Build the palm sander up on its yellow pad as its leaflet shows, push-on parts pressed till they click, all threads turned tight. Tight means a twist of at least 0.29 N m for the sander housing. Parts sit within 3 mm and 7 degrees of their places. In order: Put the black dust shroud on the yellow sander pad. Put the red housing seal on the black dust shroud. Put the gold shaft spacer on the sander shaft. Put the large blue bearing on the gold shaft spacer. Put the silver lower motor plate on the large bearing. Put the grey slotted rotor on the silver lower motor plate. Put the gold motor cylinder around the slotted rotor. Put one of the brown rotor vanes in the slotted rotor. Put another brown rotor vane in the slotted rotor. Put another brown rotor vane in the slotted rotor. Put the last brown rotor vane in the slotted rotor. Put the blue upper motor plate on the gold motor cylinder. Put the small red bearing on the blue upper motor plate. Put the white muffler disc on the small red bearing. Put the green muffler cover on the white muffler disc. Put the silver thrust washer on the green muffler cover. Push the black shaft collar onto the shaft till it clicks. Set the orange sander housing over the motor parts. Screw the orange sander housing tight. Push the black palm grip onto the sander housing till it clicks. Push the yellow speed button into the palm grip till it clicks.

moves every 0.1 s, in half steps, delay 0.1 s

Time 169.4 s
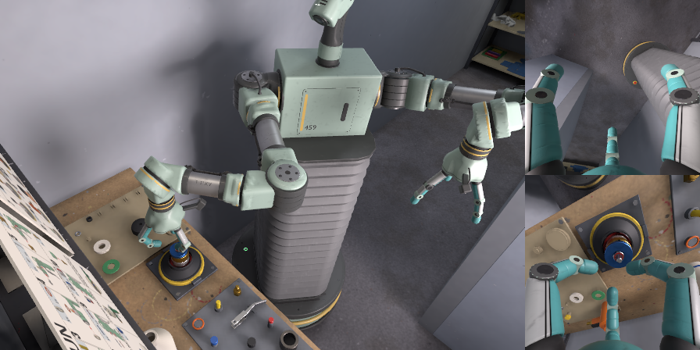C545 R449710396500600500486500401049t500467635i528516634m472516634e516653394 L626673408500600500401500487142t500582647i571459647m429459647e682629447

R372520533500488500500e372504492
R372524535500488500500
R372524535500490500500
R374522534498490502500
R374522534498490502500
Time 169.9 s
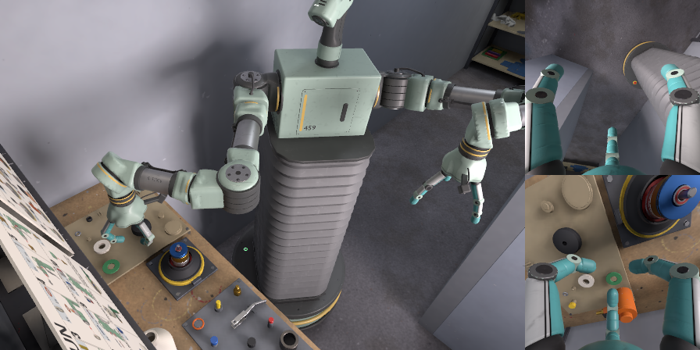C545 R423714402501600500494500400051t500466635i529517634m471517635e489654393 L626673408500600500401500487142t500582647i571459647m429459647e682629447

R378528534498488502500
R388536532500490500500
R417544524500492500500
R448546516
R475538509
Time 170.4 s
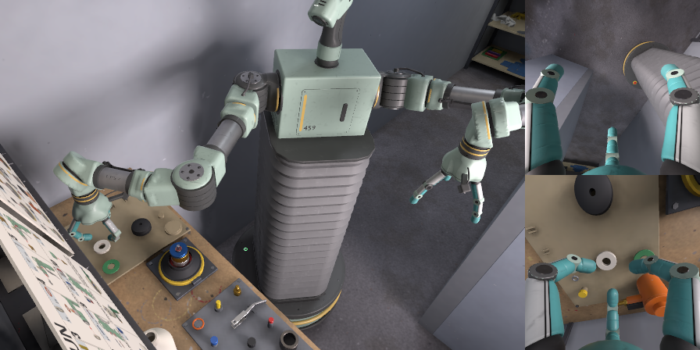C545 R401722407501600500501500400051t500466635i529517634m471517635e469660399 L625673408500600500401500487142t500582647i571459647m429459647e682629447

R491526504498500502500
R498514502
R500506502
hold
hold
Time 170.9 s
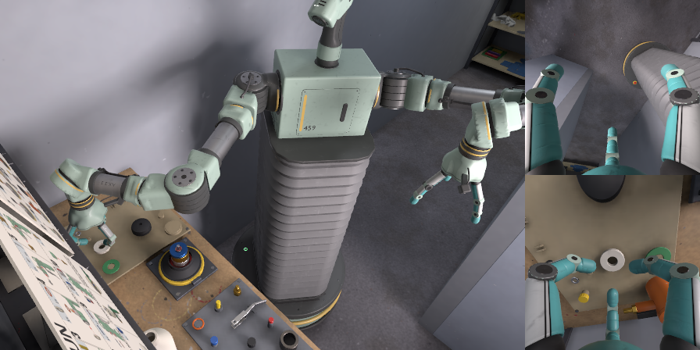C545 R399727408500600500501500400051t500466635i529517634m471517635e467664400 L626673408500600500401500487142t500582647i571459647m429459647e682629447

hold
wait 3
R505496503
hold
hold
hold
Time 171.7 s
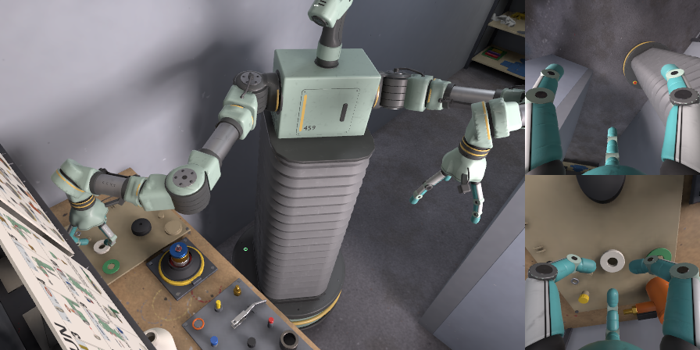C545 R399727408500600500501500400051t500466635i529517634m471517635e468664400 L626673408500600500401500487142t500582647i571459647m429459647e682629447

hold
R500508502
R500522502
R500540502
R500550502
R502546502
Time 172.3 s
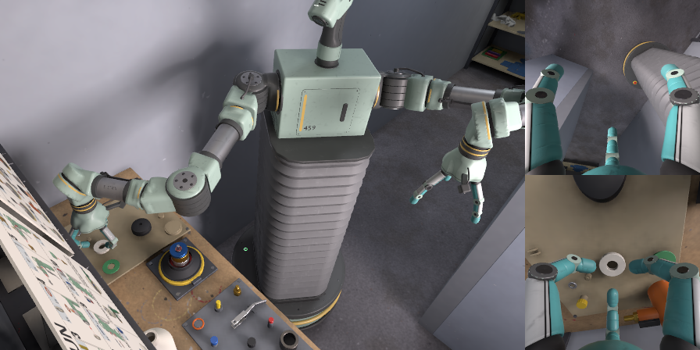C545 R399732408500600500501500400051t500466635i529517634m471517635e468668401 L626673408500600500401500487142t500582647i571459647m429459647e682629447

R502534502
R502518502
hold
hold
Rt500505498i497498498m504498498
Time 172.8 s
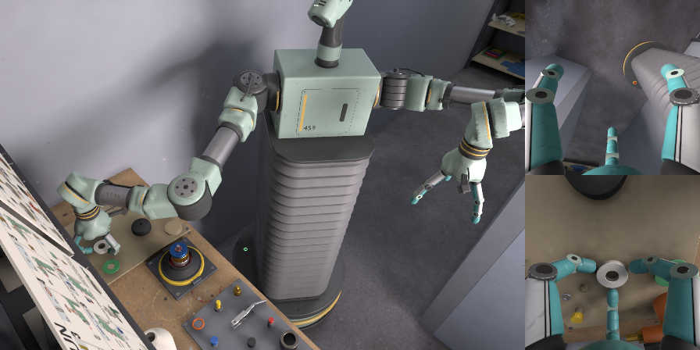C545 R399737408500600500501500400051t500466635i529517634m471517635e468672401 L626673408500600500401500487142t500582647i571459647m429459647e682629447

R500498502t500511498i491494498m510494498
Rt500503498i497498499m503498499
Rm500500499
Rt500496500i498499498m502498498
Rt500499500i494497497m506496497
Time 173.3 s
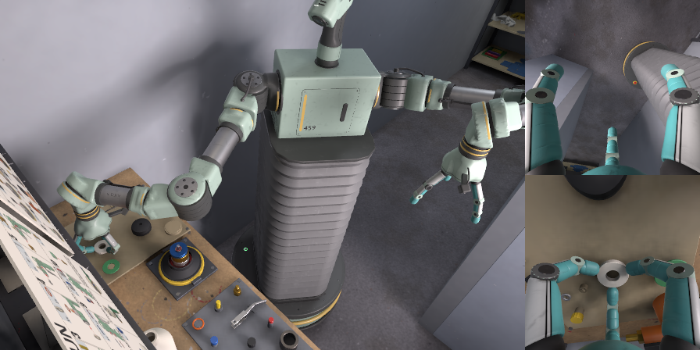C545 R399737408500600500501500400042t500470633i525514633m475514633e468672402 L626673408500600500401500487142t500582647i571459647m429459647e682629447

Rt500501500i494496497m507496497
Rt500502499
Ri495498498
Rt500503499m505498498
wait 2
R504484501
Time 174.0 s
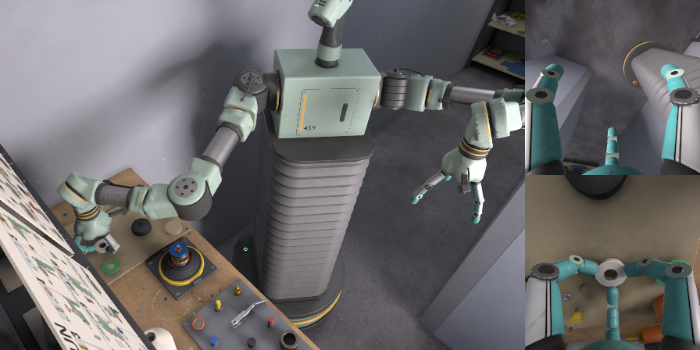C545 R399737408500600500501500400039t500470633i523513632m478513632e468672401 L626673408500600500401500487142t500582647i571459647m429459647e682629447

R510468500
R537446493
R566434485
R597430477e596442461
R617434473e615446464
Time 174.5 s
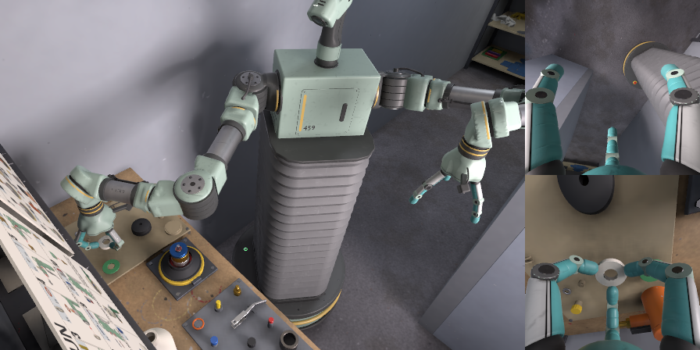C545 R407728406500600500501500400039t500470633i523513632m478513632e477665397 L625673408500600500401500487142t500582647i571459647m429459647e682629447

R625436472e627448470
R629438469e628452477
R629440471e628452486
R629442469
R627440470
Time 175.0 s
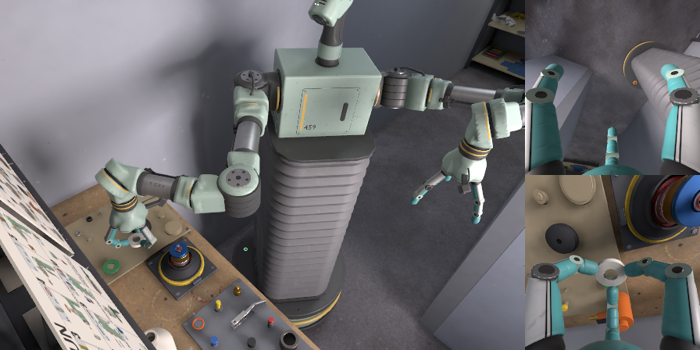C545 R433716399500600500501500400039t500470633i523513632m478513632e503654393 L626673408500600500401500487142t500582647i571459647m429459647e682629447

R627442470
R619450473
R606462478
R570486484
R537506493
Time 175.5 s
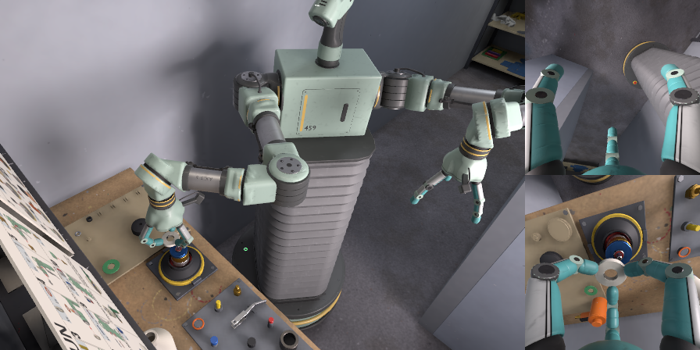C545 R456707394500600500501500400039t500470633i523513632m478513632e526649396 L626673408500600500401500487142t500582647i571459647m429459647e682629447

R512514500
hold
R498504500m504497498
hold
hold
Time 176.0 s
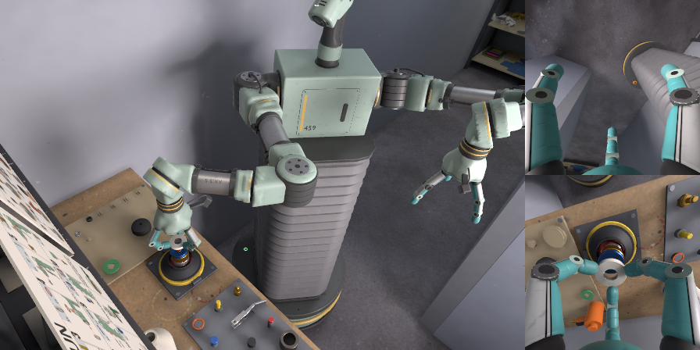C545 R458709393500600500501500400039t500470633i523513632m478512632e527650396 L626673408500600500401500487142t500582647i571459647m429459647e682629447

R498498502
hold
hold
R494500503
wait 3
R498506500
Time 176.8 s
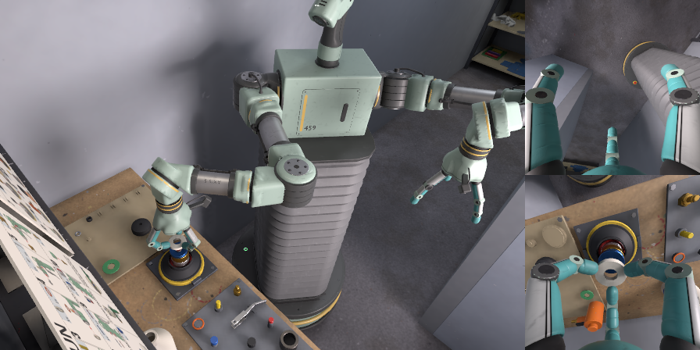C545 R458709393500600500501500400039t500470633i523513632m478512632e527651396 L626673408500600500401500487142t500582647i571459647m429459647e682629447

R498514500
R498522500
R498526502
R498528502e502522502
R498524502
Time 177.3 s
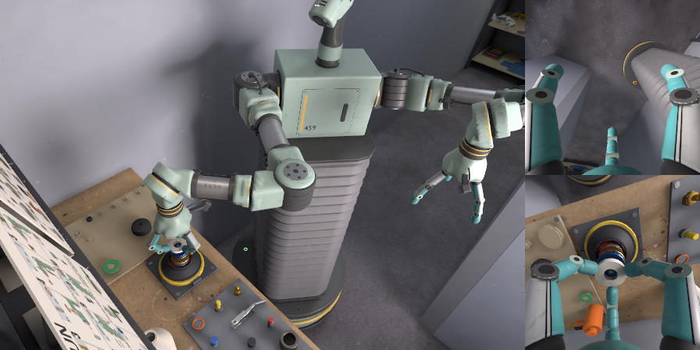C545 R457714393500600500501500400039t500470633i523513632m478512632e527655396 L626673408500600500401500487142t500582647i571459647m429459647e682629447

R500516502
R500508502
hold
hold
Rt500502499i496498499m503498499
R498498502t500501500i499499500m501499500
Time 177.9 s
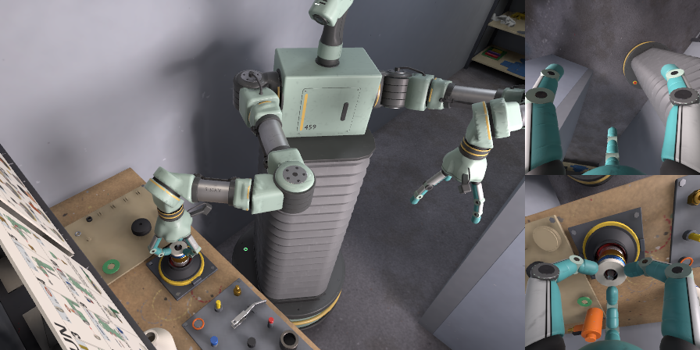C545 R458716393500600500501500400039t500470633i523513632m478512632e527656396 L626673408500600500401500487142t500582647i571459647m429459647e682629447

Rt500499501i501500500m499500500
Rt500498502i502501500m498501500
Rt500496505i504502500m497502500
Rt500497503i504503500m496503500
Rt500499500i505503503m495504503
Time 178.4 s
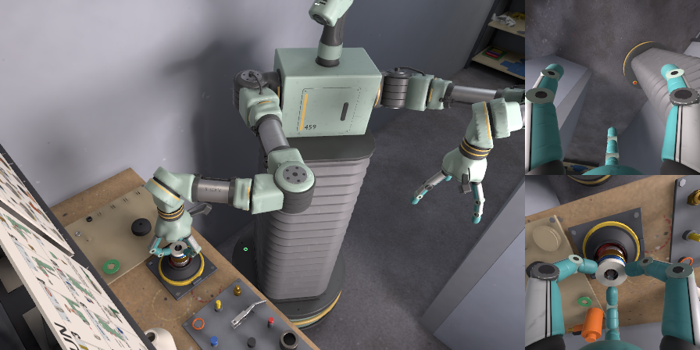C545 R458716393500600500501500400044t500467637i525514632m476513632e527656396 L626673408500600500401500487142t500582647i571459647m429459647e682629447

hold
Rt500500498m497502502
Ri501501501
hold
hold
R496486501
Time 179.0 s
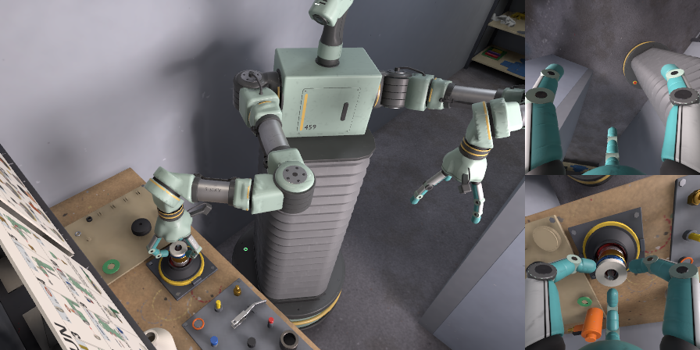C545 R458716393500600500501500400051t500466635i529517635m471517635e527656396 L626673408500600500401500487142t500582647i571459647m429459647e682629447

R492474502
R480466502500506500500
R464468501500512500500
R439478500500522500500
R416492498500528500500
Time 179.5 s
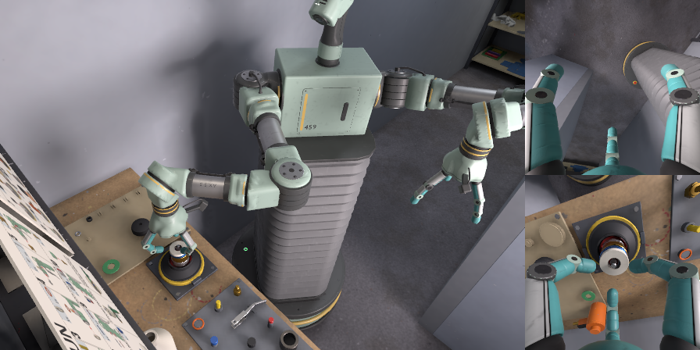C545 R453711393500600500495500400051t500466635i529517635m471517635e522652395 L626673408500600500401500487142t500582647i571459647m429459647e682629447

R392502498500536500500
R377508497500540500500
R369508499500544500500
R369510499500544500500
R382510500498544500500e386530510
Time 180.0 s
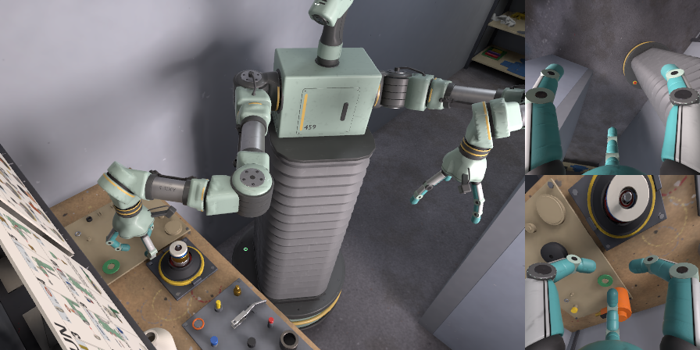C545 R429712392501600501468501405051t500466635i529517635m471517635e498657393 L626673408500600500401500487142t500582647i571459647m429459647e682629447

R398514499498542500500e399528513
R418526499498534502500
R435540500498522502500
R455550500
R472552501
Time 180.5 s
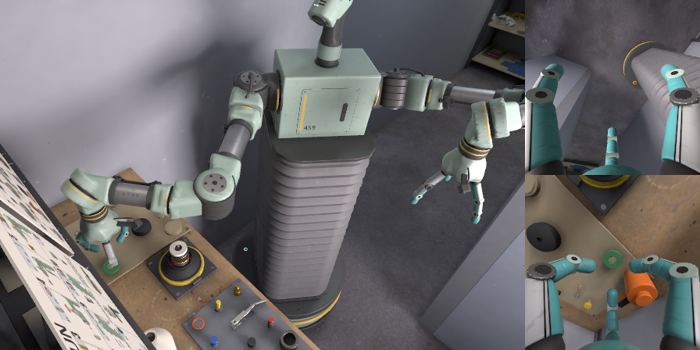C545 R412719391500600500448500414052t500466635i529517635m471517635e481664396 L626673408500600500401500487142t500582647i571459647m429459647e682629447

R486544503
R494530503
R498518502
R500508502500500500500
R500502502
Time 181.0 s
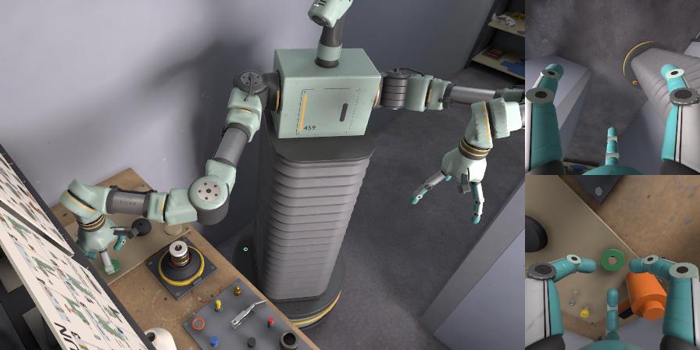C545 R410726391500600500448500415051t500466635i529517635m471517635e480670397 L626673408500600500401500487142t500582647i571459647m429459647e682629447

hold
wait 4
R504496501
hold
hold
hold
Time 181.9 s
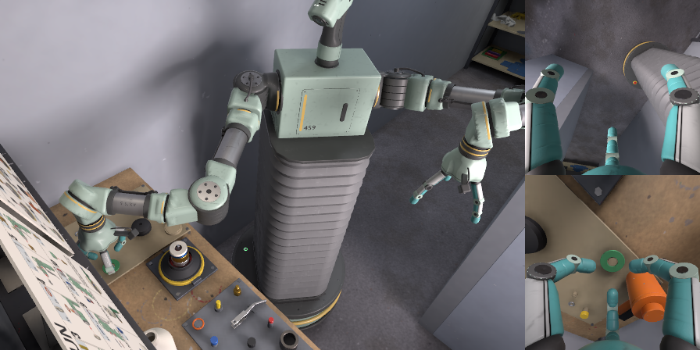C545 R410726391500600500448500415052t500466635i529517635m471517635e480670397 L626673408500600500401500487142t500582647i571459647m429459647e682629447

R501496504
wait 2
R500508502
R500522502
R498540502
R499550504
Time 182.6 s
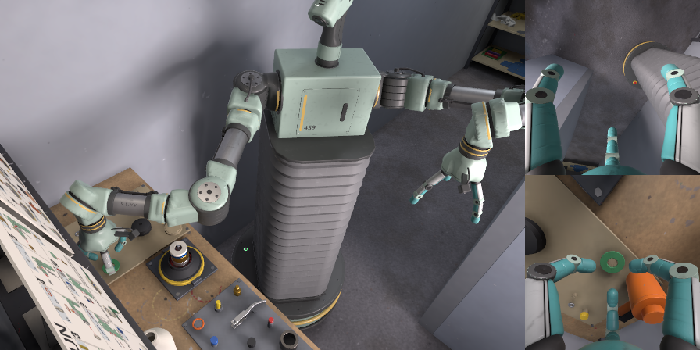C545 R410728391500600500448500415052t500466635i529517635m471517635e480673398 L626673408500600500401500487142t500582647i571459647m429459647e682629447

R499546504
R501536504
R502520502
hold
hold
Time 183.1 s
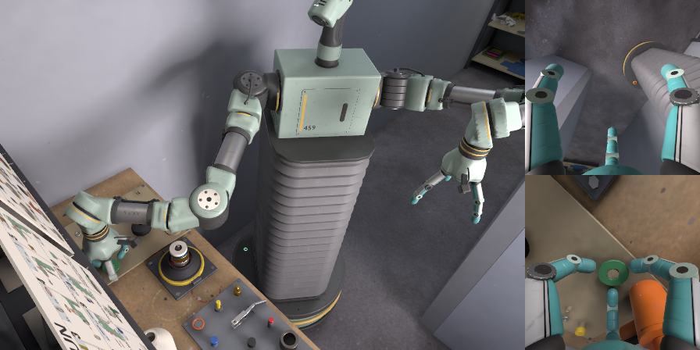C545 R410736391500600500448500415051t500466635i529517635m471517635e480678400 L626673408500600500401500487142t500582647i571459647m429459647e682629447

Rt500505498i497498498m504498498
Rt500511498i490494498m510494498
Rt500502499i498498499m503498499
Rt500499499i500500499m500500499
Rt500496500i497498498m503499498
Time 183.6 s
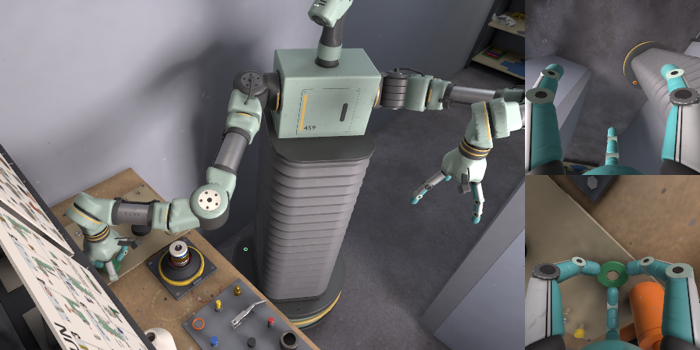C545 R410736391500600500448500415041t500472634i525514634m476514634e480678400 L626673408500600500401500487142t500582647i571459647m429459647e682629447

Rt500500499i493496497m506497497
Rt500501500i493496497
Rm505497498
Rt500501500
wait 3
R503482504
